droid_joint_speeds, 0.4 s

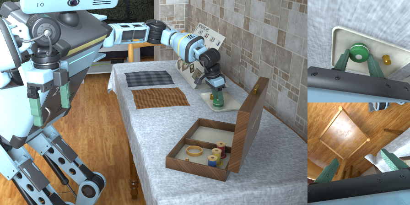R joints 47 101 14 134 119 -103 48, 304 -376 280, 0 0 -100, 0 100 0, 110. L joints 117 62 -100 86 -106 69 -115, 584 470 31, 22 16 -96, -59 81 0, 46. Torso joints 337. Base. Camera 846 -1114 658, -32 87 -37, 94 34 -1

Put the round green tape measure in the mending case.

[0.00, 0.00, 0.00, 0.00, 0.00, 0.00, 0.00, 0.00, 0.16, 0.04, 0.09, 0.12, 0.06, 0.25, -0.03, 0.64, 0.000, 0.000, 0.000, 0.000]
